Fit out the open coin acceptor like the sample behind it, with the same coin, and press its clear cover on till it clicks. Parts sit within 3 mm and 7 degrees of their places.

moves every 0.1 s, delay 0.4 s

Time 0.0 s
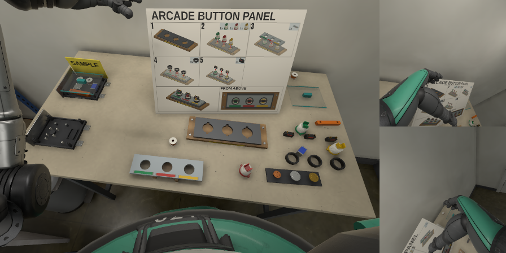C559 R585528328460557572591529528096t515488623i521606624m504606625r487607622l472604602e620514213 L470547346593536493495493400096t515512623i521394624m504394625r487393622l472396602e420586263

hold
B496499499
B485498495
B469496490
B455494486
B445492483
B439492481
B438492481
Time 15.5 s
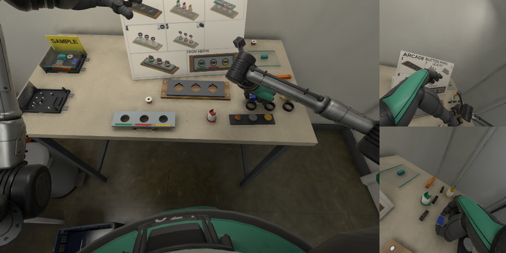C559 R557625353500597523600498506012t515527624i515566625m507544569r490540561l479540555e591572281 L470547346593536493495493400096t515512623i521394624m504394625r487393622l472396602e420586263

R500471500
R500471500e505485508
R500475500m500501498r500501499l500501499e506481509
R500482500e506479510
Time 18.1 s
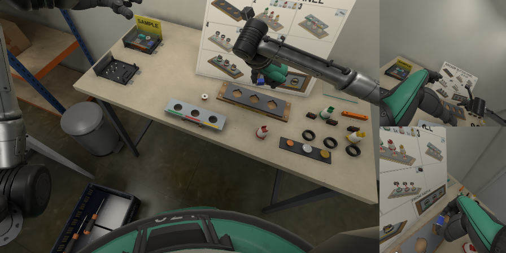C559 R556606353500597523600499506013t515527624i515565625m507545563r490543556l478542551e596561286 L470547346593536493495493400096t515512623i521394624m504394625r487393622l472396602e420586263

B500498585
B501498581
B500498576
B500499570
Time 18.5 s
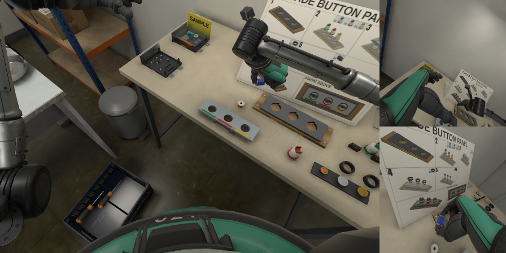C559 R556606353500597523600499506013t515527624i515565625m507545563r490543556l478542551e596561286 L470547346593536493495493400096t515512623i521394624m504394625r487393622l472396602e420586262

B500498564
B501498556
B500499547
B500500538
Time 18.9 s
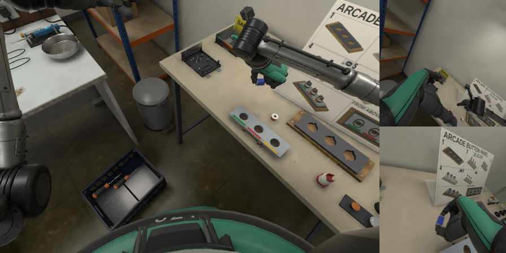C559 R556606353500597523600498506013t515527624i515565625m507545563r490543556l478542551e596561286 L470547346593536493495493400096t515512623i521394624m504394625r487393622l472396602e420586262

B500499529
B500499519
B500500509
hold
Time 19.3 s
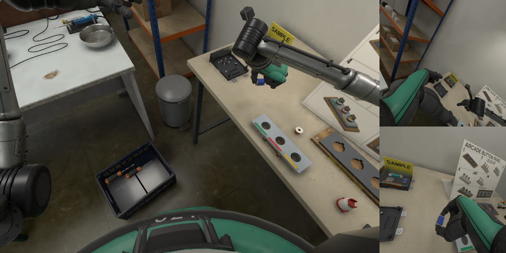C559 R556606353500597523600499506013t515527624i515565625m507545563r490543556l478542551e595561286 L470547346593536493495493400096t515512623i521394624m504394625r487393622l472396602e420586263

hold
hold
R500499505499498500500
R499499513498496499500
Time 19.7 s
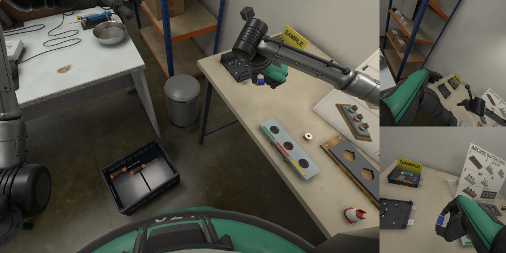C559 R556606353500597523600499506013t515527624i515565625m507545563r490543556l478542551e596561286 L470547346593536493495493400096t515512623i521394624m504394625r487393622l472396602e420586263

R497499526496492498500
R496499536494488497500
R495498545492485497500
R495500548490484497500
R496506544490484497500
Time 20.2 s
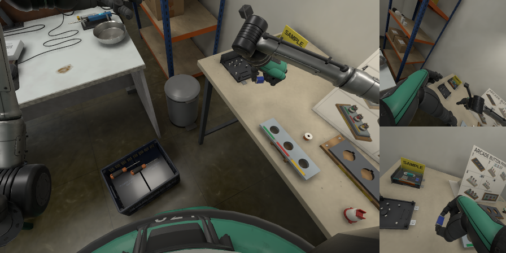C559 R556606356500598521600498510013t515527624i515565625m507545563r490543556l478542551e595561287 L470547346593536493495493400096t515512623i521394624m504394625r487393622l472396602e420586263

R497512536491486497500
R497516524492489497500e477495512
R498516514494492497500
R499514507496494498500
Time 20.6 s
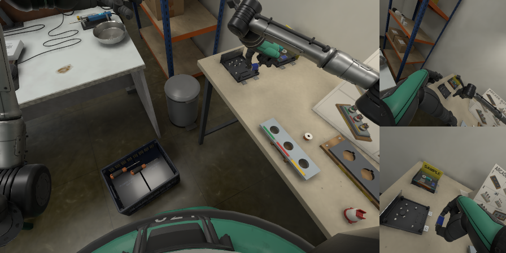C559 R554607375501600506595497532013t515527624i515565625m507545563r490543556l478542551e583558296 L470547346593536493495493400096t515512623i521394624m504394625r487393622l472396602e420586263

R500511503498496499500
R500506501
hold
hold
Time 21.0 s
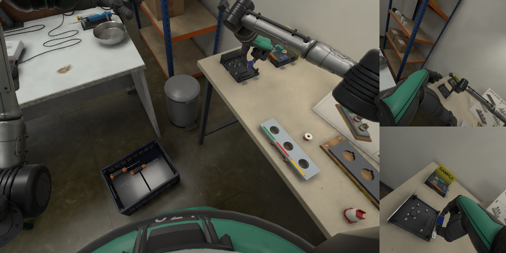C559 R554614381504600497590498544013t515527624i515565625m507545563r490543556l478542551e575557300 L470547347593536493495493400096t515512623i521394624m504394625r487393622l472396602e420586263

hold
hold
R501503501
R502507503
R502512503499499499500
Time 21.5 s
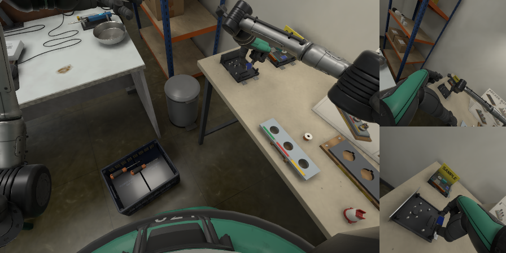C559 R554615382504600496589498545013t515527624i515565625m507545563r490543556l478542551e575557300 L470547347593536493495493400096t515512623i521394624m504394625r487393622l472396602e420586263

R501513503
R501511501
R500506500
R500503500
hold
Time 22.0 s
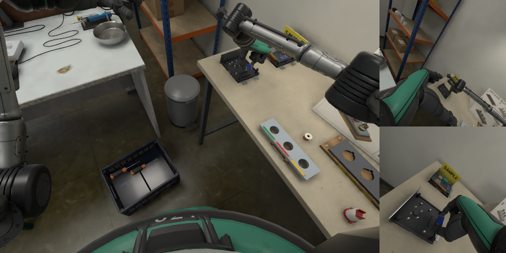C559 R554619383505600495589498546013t515527624i515565625m507545563r490543556l478542551e572558300 L470547347593536493495493400096t515512623i521394624m504394625r487393622l472396602e420586263

hold
Rt502510498
hold
hold
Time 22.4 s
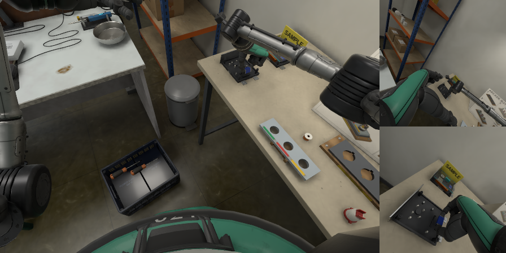C559 R554621383505600495589498546013t515527624i515565625m507545563r490543556l478542551e572559300 L470547347593536493495493400096t515512623i521394624m504394625r487393622l472396602e420586263

R500503499
R500507499501499501500
R499508499
R500506500
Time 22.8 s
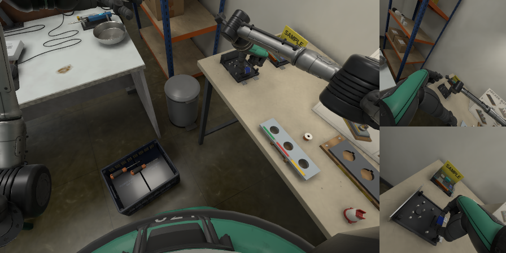C559 R554621383505600495589498546013t516527624i515565625m507545563r490543556l478542551e572559300 L470547347593536493495493400096t515512623i521394624m504394625r487393622l472396602e420586263

R499503501
R501501502
R499500501
R497500501
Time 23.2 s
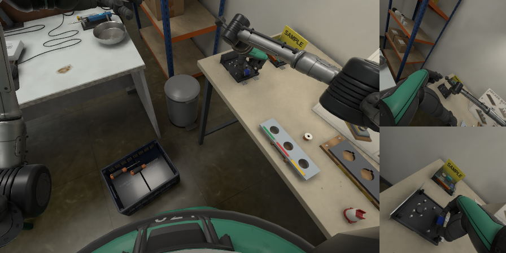C559 R554624383504600496588498547013t516527624i515565625m507545563r490543556l478542551e572560300 L470547347593536493495493400096t515512623i521394624m504394625r487393622l472396602e420586263

R497499501
R499499502501500500500
R501500500506500503500
R502501497512500507500
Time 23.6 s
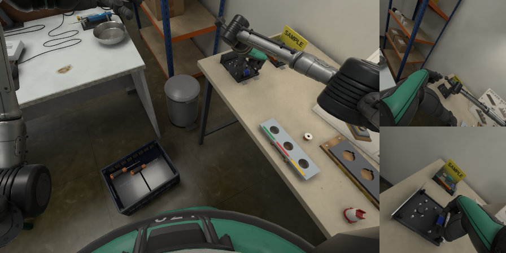C559 R554625384504600496588498547013t516527624i515565625m507545563r490543556l478542551e571560300 L470547347593536493495493400096t515512623i521394624m504394625r487393622l472396602e420586263

R503502494516500509500
R503503493516500509500e533505483
R502502495511500506500
R501502497505500504500
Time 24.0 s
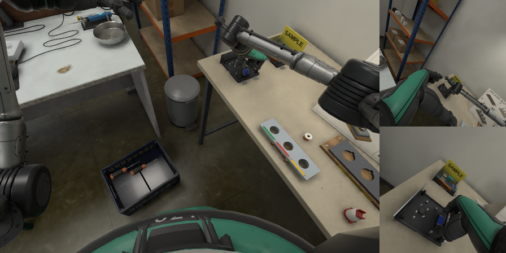C559 R554625384501600504588498547013t515527624i515565625m507545563r490543556l478542551e576561298 L470547347593536493495493400096t515512623i521394624m504394625r487393622l472396602e421586263

R500501499502500502500
hold
Rt499510498i501489497
hold
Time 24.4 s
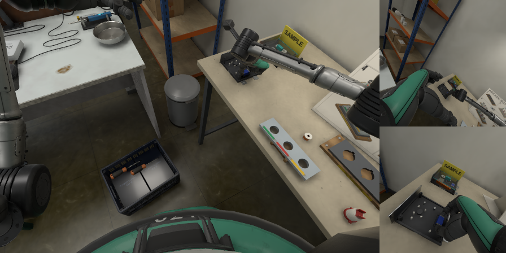C559 R554625383492598520589498546013t516528624i515566625m507545563r490543556l478542551e585563293 L470547346593536493495493400096t515512623i521394624m504394625r487393622l472396602e420586263

hold
Rt500505499i501495499
Rt501500500i501500500
Rt500499500i500501500
Rt500498500i500501500
Rt500498500i500502500
Rt500498500
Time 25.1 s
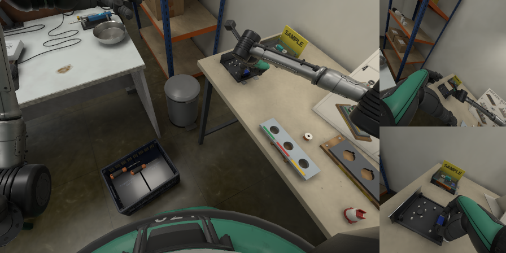C559 R555625383491597521589498546013t516527624i515567625m507545563r490543556l478542551e585563293 L470547346593536493495493400096t515512623i521394624m504394625r487393622l472396602e420586263

hold
Rm500500501
R500497500
R500494500t500499500
R500489499m500500501r500499501l500499501
